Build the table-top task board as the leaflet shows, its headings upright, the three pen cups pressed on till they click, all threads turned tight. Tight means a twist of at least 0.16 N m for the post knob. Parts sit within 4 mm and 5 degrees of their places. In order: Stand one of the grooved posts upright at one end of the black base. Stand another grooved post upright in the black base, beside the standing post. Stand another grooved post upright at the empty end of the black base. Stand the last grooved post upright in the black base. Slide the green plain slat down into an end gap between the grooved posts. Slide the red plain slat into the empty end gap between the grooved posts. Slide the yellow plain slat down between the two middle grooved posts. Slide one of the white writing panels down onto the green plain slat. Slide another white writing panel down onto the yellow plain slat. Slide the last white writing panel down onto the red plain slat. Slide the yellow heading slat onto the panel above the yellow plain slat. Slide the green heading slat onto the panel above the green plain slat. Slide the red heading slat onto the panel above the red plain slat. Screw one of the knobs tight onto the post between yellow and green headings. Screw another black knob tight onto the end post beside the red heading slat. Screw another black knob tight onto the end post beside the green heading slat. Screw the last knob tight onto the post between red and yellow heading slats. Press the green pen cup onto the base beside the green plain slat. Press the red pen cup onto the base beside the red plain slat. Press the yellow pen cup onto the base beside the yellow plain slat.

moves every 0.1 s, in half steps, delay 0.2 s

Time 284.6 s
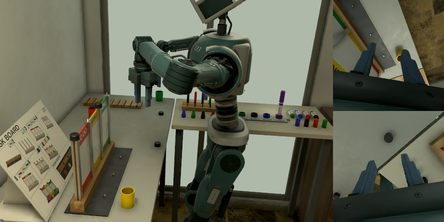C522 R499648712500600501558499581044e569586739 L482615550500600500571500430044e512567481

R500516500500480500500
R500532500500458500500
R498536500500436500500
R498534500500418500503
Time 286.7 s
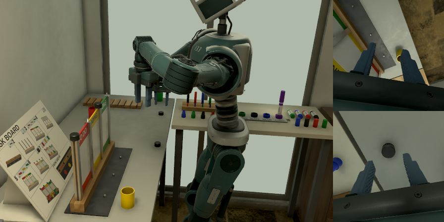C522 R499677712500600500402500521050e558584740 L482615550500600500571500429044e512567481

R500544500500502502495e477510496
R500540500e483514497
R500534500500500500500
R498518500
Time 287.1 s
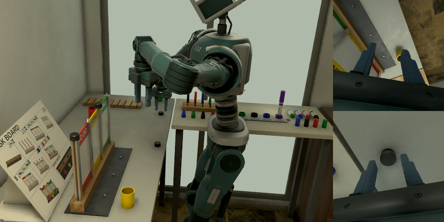C522 R499687712500600499402500522041e553586740 L482615550500600500571500429044e512567481

R500504500
hold
R500500500500500500460
hold
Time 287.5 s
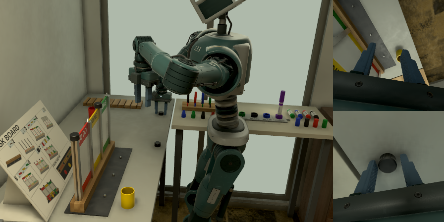C522 R499691712500600499402500522041e550587740 L482615550500600500571500429044e512567481

R500500500
hold
hold
hold
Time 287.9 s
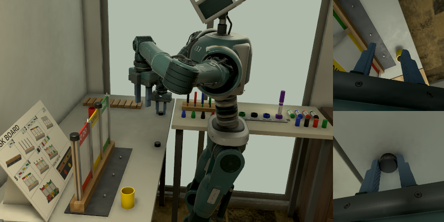C522 R499691712500600499402500522029e550587740 L482615550500600500571500429044e512567481

R494474491500498500500
R488448478500494500500
R477436447500482500500
R464434419500464500500
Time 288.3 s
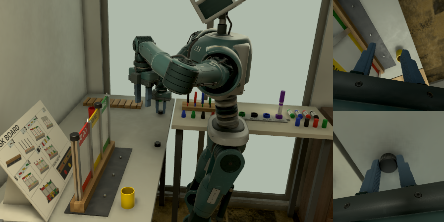C522 R498687711500600499402500521029e551587740 L482615551500600500571500429044e512567481

R455434402502446500500
R456438398500434500500
R456440396500428500500e406484474
R456442396500426500500e396478461
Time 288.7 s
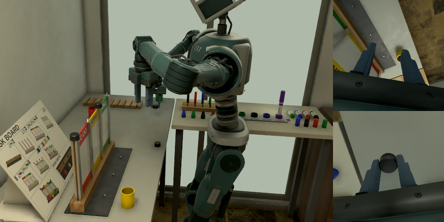C522 R490673693500600500401500489029e543586739 L482615550500600500571500430044e512567481

R455442394500426498500
R455442394500426498500
R456442396500426500500
R454444396498426500500
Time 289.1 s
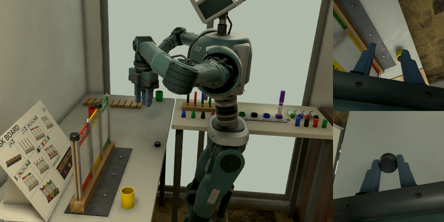C522 R480660670501600500423501437029e522582731 L482615550500600500571500429044e512567481

R454442396498426500500
R454442396500426500500e427470415
R452442397500426500500e436466414
R450442399498426500500
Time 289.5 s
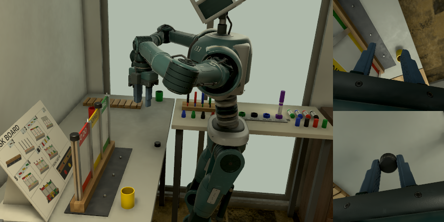C522 R470647647501600500470500405029e502577716 L482615551500600500571500429044e512567481

R450440399498426500500
R448440401500428502500
R445440402500438502500
R441442405500452500500
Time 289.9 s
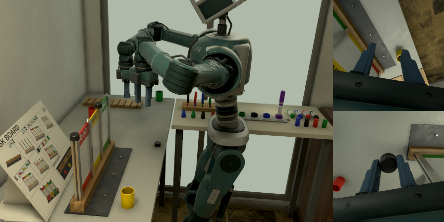C522 R458634624501600500526500403029e489571696 L482615551500600500571500429044e512567482

R441448415500470502500
R445456428498486502500
R460478456
R476500480
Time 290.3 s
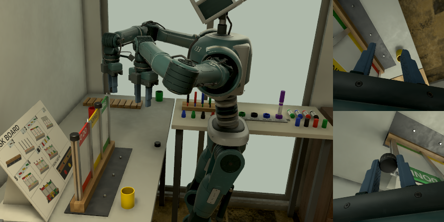C522 R445622604501600501554500416029e482567672 L482615550500600500571500429044e512567482

R489506496
hold
hold
hold
